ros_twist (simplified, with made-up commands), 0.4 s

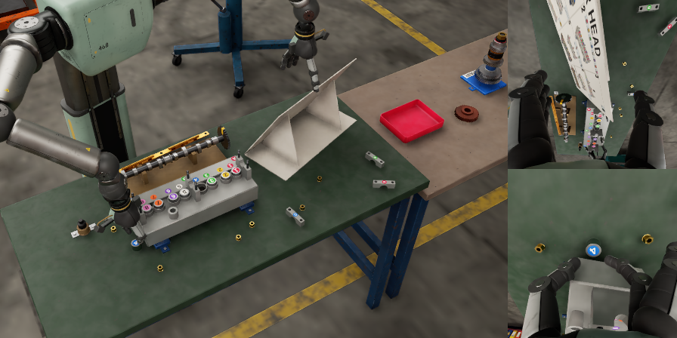R 502 -281 60, 3 9 -100, -100 -1 -3, 36, tips 0 -28 145, 23 103 129, 0 26 147, -23 103 129. L 564 392 322, 1 0 -100, 97 -24 1, 126, tips 0 76 145, 23 -74 147, 0 -74 147, -23 -74 147. Base. Camera 1505 -796 1438, -49 50 -72, 72 70 0

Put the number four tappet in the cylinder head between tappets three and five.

right_twist: {linear: {x: -0.003, y: 0.000, z: -0.055}, angular: {x: 0.01, y: -0.01, z: 0.02}}
right_gripper: {position: 0.037}
right_thumb: {thumb_x: 0.000, thumb_y: 0.000, thumb_z: 0.000}
right_index: {index_x: 0.000, index_y: 0.000, index_z: 0.000}
right_middle: {middle_x: 0.000, middle_y: 0.000, middle_z: 0.000}
right_ring: {ring_x: 0.000, ring_y: 0.000, ring_z: 0.000}
left_twist: {linear: {x: 0.000, y: 0.000, z: 0.000}, angular: {x: 0.00, y: 0.00, z: 0.00}}
left_gripper: {position: 0.126}
left_thumb: {thumb_x: 0.000, thumb_y: 0.000, thumb_z: 0.000}
left_index: {index_x: 0.000, index_y: 0.000, index_z: 0.000}
left_middle: {middle_x: 0.000, middle_y: 0.000, middle_z: 0.000}
left_ring: {ring_x: 0.000, ring_y: 0.000, ring_z: 0.000}
cmd_vel: {linear: {x: 0.000, y: 0.000}, angular: {z: 0.000}}
